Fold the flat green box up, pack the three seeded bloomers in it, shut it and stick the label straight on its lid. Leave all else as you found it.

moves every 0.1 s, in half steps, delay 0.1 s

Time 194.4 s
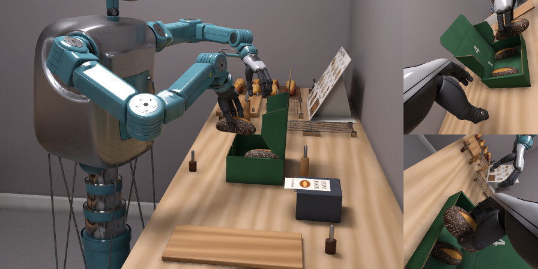C517 R524611653526596491533500594034t516522624i521571625m504571626e465588581 L547601716509598485451518585070t515496624i521411625m504411625e487556800

hold
hold
hold
R512508508500494500500
R526516514500486500500
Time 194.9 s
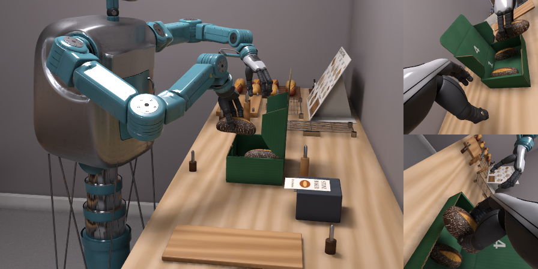C517 R524612653526596491533500594034t516522624i521571625m504571626e465588582 L547601716509598485451518585070t515496624i521411625m504411625e487556800

R539524520500480500500
R547528522501478498500
R552532515501482498500
R554534507500490500500
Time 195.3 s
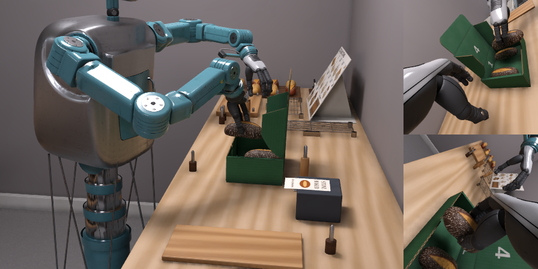C517 R533617657527596495519500598034t516522624i521571625m504571626e469588589 L547601716509598485451518585070t515496624i521411625m504411625e487556800

R550540501
R542548495
R527556495
R514562498
